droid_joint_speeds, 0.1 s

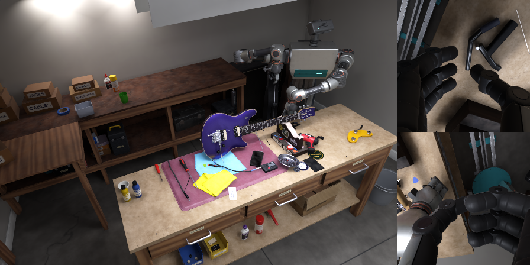R joints 109 64 -75 131 118 -107 -131, 429 -312 339, 1 1 -100, -92 -39 -1, 0, tips 0 -1 144, 23 11 109, 0 13 110, -23 11 109. L joints 86 -15 -102 55 -88 80 127, 507 -174 64, 2 2 -100, 54 84 3, 15, tips 0 17 145, 23 -16 147, 0 -16 147, -23 -16 146. Torso joints 774. Base. Camera 2368 -486 1331, -78 -18 -60, -17 98 -7

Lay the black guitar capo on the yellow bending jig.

[0.00, 0.01, 0.00, 0.01, 0.00, 0.00, 0.00, 1.00, 0.000, 0.000, 0.000, 0.000, 0.000, 0.000, 0.000, 0.000, 0.000, 0.000, 0.000, 0.000, -0.16, -0.01, -0.08, -0.15, -0.07, -0.12, -0.11, 0.87, 0.000, 0.000, 0.000, 0.000, 0.000, 0.000, 0.000, 0.000, 0.000, 0.000, 0.000, 0.000, 0.001, 0.000, 0.000, 0.00]
